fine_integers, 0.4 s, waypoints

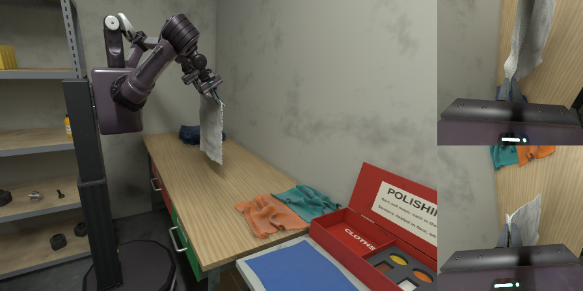R 489 -133 1267, 52 0 -85, -85 -2 -52, 5. L 488 96 1289, 53 1 -85, -85 -1 -53, 4. Base. Camera -18 -1130 1441, 43 84 -34, 89 -45 3
48883,-13285,126685,-19266,18972,-5440,488,48761,9650,128898,-19185,18894,-5447,421,0,0,0

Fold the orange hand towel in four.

48982,-13283,126659,-19241,18943,-5448,0,48858,9677,128864,-19164,18866,-5441,158,-1671,6058,33
